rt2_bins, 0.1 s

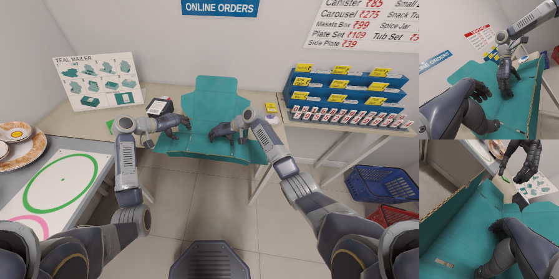R 596 -62 866, 12 -1 -99, 23 97 1, 90, tips 14 -7 124, 20 98 125, 4 98 125, -13 99 122, -28 99 105. L 562 117 974, 25 -37 -89, -51 73 -45, 51, tips 13 -11 124, 21 -77 125, 4 -78 125, -12 -78 122, -28 -80 110. Base. Head 0 50. Camera 105 0 1470, 64 0 -77, 0 -100 0

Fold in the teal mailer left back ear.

0 128 128 128 128 128 128 25 128 128 128 128 128 128 128 128 128 128 128 128 128 128 128 137 144 127 133 131 126 129 128 128 128 128 128 128 128 128 128 128 128 128 128 128 128 128 128 128 128 128
